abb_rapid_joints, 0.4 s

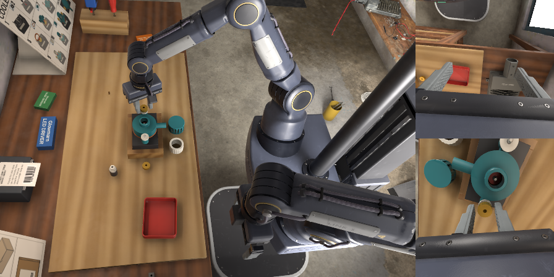R joints -13 37 -23 89 -8 54 65, 514 -255 127, 0 0 -100, 91 40 0, 34. L joints -27 -9 -8 115 -21 81 23, 296 217 299, 0 0 -100, 0 100 0, 110. Torso joints 515. Base. Camera 491 411 1013, -17 -51 -84, -99 12 12
T_ROB_R: MoveAbsJ [-12.7,37.5,-22.8,88.9,-7.7,54.2,65.1], vmax, fine, tool0;
T_ROB_R: g_MoveTo 33.6;
T_ROB_L: MoveAbsJ [-26.9,-9.2,-8.2,115.3,-20.5,81.2,23.4], vmax, fine, tool0;
T_ROB_L: g_MoveTo 110.0;
Set_torso [514.8];
Set_base [0.0,0.0,0.0];

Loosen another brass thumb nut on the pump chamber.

T_ROB_R: MoveAbsJ [-19.9,40.0,-34.3,88.8,1.8,54.1,109.4], vmax, fine, tool0;
T_ROB_L: MoveAbsJ [-26.9,-9.2,-8.2,115.3,-20.5,81.2,23.3], vmax, fine, tool0;
Set_base [0.1,0.0,0.0];
